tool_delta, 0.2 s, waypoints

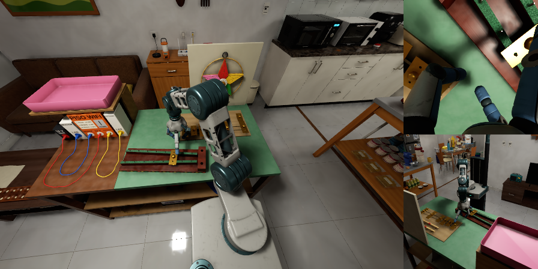R -138 645 519, 0 100 -1, -100 0 -4, 29, tips 0 -24 158, 124 0 138, 0 24 157, -124 0 138. Base. Camera 726, 0 77 64, 100 0 0

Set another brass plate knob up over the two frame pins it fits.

R415480507500499496501t500500500i500500500m500501500r500500500 B500500500
